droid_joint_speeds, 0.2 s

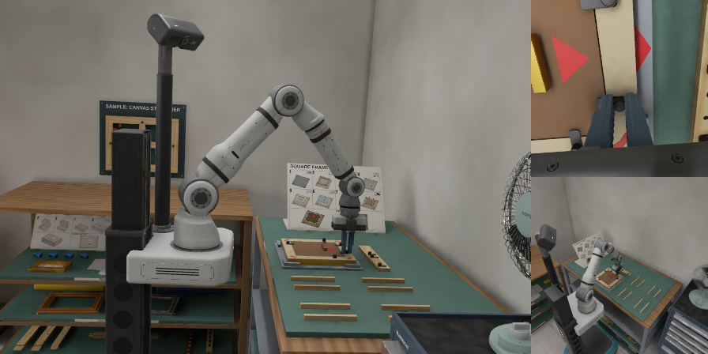R joints -14 36 107 0 37 102, 562 129 60, 0 0 -100, 100 5 0, 10. Torso joints 525. Base. Camera 217 -1526 567, 3 99 -16, 100 -2 5

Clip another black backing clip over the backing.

[0.00, 0.07, -0.02, 0.00, -0.05, 0.00, 1.00, -0.001, 0.000, 0.000, 0.00]
